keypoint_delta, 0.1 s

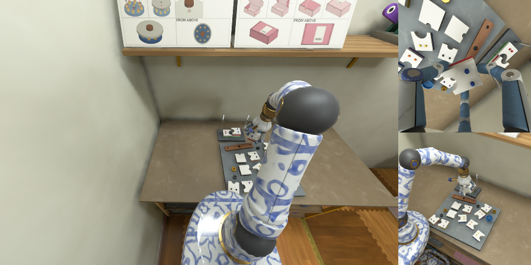R 311 577 481, -4 100 8, -10 -9 99, 60, tips 0 -40 147, 28 18 145, -35 21 146. Base. Camera 777, 0 75 66, 100 0 0

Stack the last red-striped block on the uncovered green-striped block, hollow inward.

R479479541504499521487498488t500507498i498499499m507492498 B500500500
